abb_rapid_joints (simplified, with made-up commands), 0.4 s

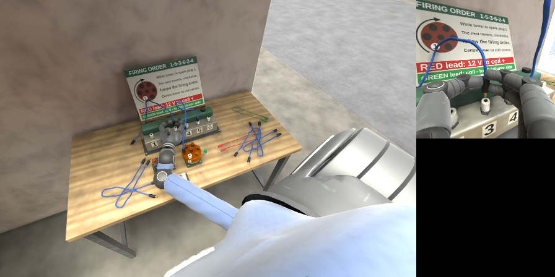R joints 4 8 -22 96 61 -12 90, 820 -365 165, 78 -63 -2, -63 -78 -4, 5, tips 0 -15 158, 15 8 160, -15 16 160. Torso joints 938. Base. Head -38 50. Camera 115 -53 899, 50 -40 -77, -62 -78 0
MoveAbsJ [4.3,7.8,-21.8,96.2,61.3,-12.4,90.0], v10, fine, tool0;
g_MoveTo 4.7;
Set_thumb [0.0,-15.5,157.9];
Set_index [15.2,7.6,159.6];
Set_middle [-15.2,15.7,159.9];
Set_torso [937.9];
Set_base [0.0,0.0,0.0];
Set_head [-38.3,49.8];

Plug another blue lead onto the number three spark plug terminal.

MoveAbsJ [4.1,7.7,-21.8,95.2,61.2,-11.8,90.0], v30, fine, tool0;
g_MoveTo 0.0;
Set_thumb [0.0,0.9,147.9];
Set_index [15.2,-6.2,151.0];
Set_middle [-15.2,0.8,152.5];
Set_base [0.2,0.0,0.0];
